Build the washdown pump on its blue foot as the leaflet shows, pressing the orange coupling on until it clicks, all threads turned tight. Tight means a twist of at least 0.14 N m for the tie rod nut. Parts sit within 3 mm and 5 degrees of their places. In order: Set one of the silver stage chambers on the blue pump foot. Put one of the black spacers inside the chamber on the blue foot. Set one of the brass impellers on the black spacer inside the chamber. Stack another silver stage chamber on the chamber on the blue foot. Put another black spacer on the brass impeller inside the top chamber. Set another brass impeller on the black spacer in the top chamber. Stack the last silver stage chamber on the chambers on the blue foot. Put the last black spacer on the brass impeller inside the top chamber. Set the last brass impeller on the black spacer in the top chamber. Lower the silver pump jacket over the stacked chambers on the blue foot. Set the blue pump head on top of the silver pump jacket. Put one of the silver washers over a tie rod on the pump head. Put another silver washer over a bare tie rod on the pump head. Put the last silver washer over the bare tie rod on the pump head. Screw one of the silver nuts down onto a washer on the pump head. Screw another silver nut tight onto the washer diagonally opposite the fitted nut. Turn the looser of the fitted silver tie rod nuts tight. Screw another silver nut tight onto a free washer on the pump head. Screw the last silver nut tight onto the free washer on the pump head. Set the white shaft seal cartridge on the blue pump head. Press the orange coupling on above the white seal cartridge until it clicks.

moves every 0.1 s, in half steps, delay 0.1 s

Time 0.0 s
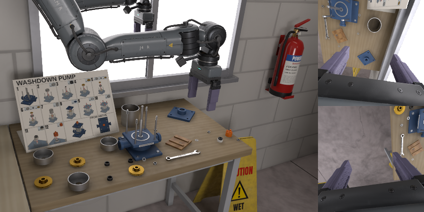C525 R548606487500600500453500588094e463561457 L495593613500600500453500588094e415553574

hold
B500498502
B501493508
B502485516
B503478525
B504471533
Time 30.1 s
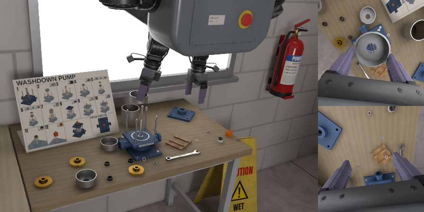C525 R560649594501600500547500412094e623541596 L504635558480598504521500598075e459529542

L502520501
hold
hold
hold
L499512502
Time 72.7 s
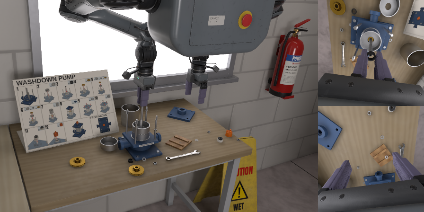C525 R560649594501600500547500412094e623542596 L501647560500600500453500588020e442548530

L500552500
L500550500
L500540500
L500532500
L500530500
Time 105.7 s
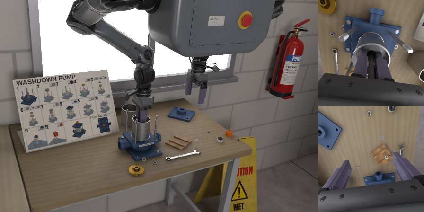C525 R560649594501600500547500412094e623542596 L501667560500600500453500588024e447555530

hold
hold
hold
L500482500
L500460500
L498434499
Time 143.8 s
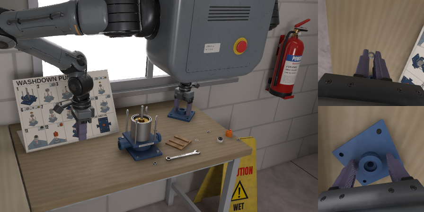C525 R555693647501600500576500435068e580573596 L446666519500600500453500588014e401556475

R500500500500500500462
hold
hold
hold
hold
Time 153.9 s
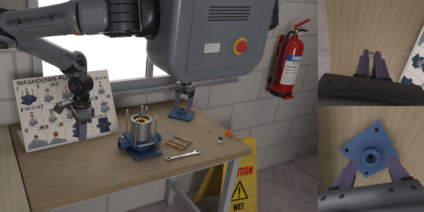C525 R555686647500600500575500434068e586568599 L446666519500600500453500588014e401556475

R500528500
R500526500
R500524500
R500520500
R500512500
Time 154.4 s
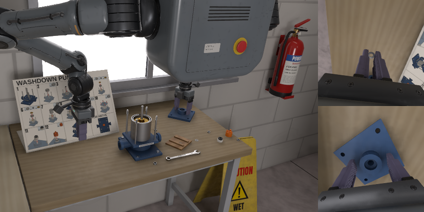C525 R555693647500600500575500434068e581574596 L446666519500600500453500588014e401556475

hold
hold
R502498501500500500462
hold
R500500500
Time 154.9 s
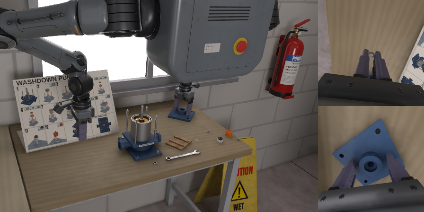C525 R555693647500600500575500434062e581574596 L446666519500600500453500588014e401556475

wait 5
R500500500500500500524
hold
hold
hold
hold
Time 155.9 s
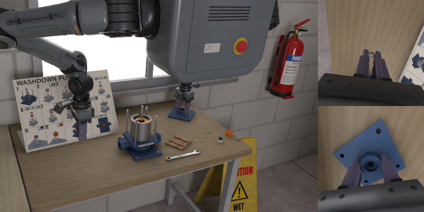C525 R555693647500600500575500434057e581574596 L446666519500600500453500588014e401556475

hold
hold
hold
R500494500
R500480500
R502466501
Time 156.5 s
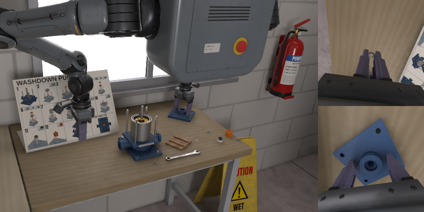C525 R555691647500600500575500434068e583572597 L446666519500600500453500588014e401556475

R500458500
R498458499
R500466500
R500478500
hold
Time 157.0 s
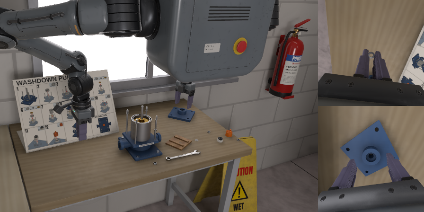C525 R555682647500600501575500434068e589564600 L446666519500600500453500588014e401556475

R500498500
hold
hold
R500514500
R500526500
R499532497
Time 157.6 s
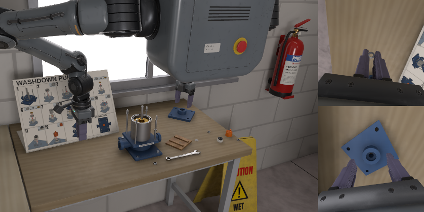C525 R555683647500600500575500434068e588567600 L446666519500600500453500588014e401556475

R498528499
R500528500
R500526500
R502524501
R500520500
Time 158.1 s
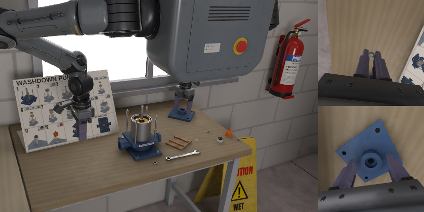C525 R555691647500600500575500434068e584572597 L446666519500600500453500588014e401556475

R500512500
hold
hold
R500498500500500500462
R500500500
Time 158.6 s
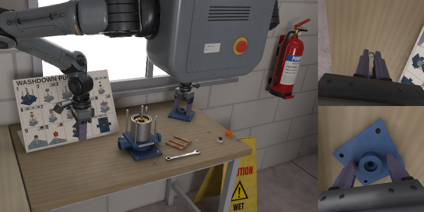C525 R555693647500600500575500434068e581574596 L446666519500600500453500588014e401556475

hold
R500500500
hold
hold
hold
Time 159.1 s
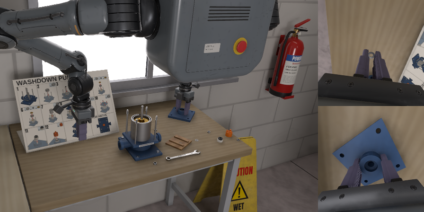C525 R555693647500600500576500434044e581575596 L446666519500600500453500588014e401556475

hold
hold
hold
R500500500500500500524
hold
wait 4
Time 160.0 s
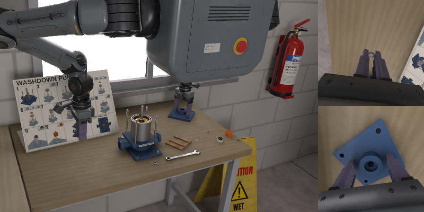C525 R555693647500600500576500434068e581575596 L446666519500600500453500588014e401556475

R500492500
R502480501
R501466503
R500458500e525458520
R500458500
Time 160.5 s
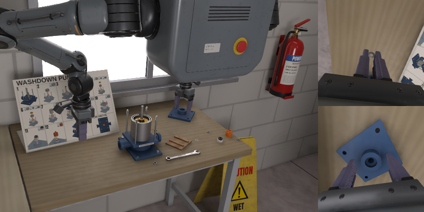C525 R555687647500600500576500434068e586568599 L446666519500600500453500588014e401556475

R500466500
R501478498
hold
hold
hold
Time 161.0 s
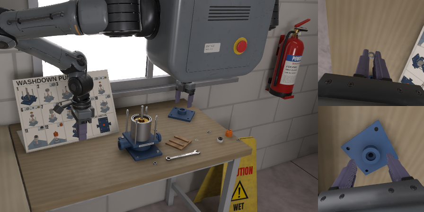C525 R555682647500600500576500434068e589564601 L446666519500600500453500588014e401556475

R499514502
R499526502
R498530499
R499528497500502500500
R500528500
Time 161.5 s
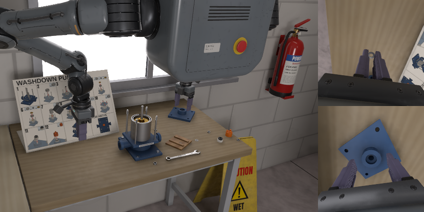C525 R555688647500600500575500434068e585569599 L446666519500600500453500588014e401556475

R500528500
R498524499
R500520500
hold
hold
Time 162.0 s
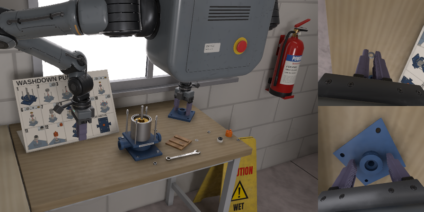C525 R555693647500600500575500434068e581574596 L446666519500600500453500588014e401556475

hold
R500500500500500500462
hold
hold
hold
hold
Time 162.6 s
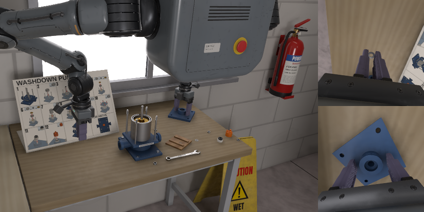C525 R555693647500600500575500434052e581574596 L446666519500600500453500588014e401556475

hold
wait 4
R500500500500500500524
hold
hold
hold
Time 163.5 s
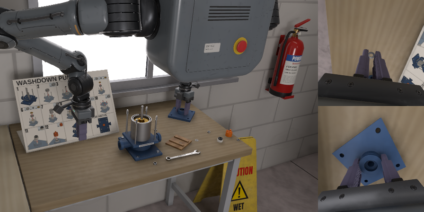C525 R555693647500600500575500434060e581574596 L446666519500600500453500588014e401556475

hold
hold
R500492500
R502480501
R501466503
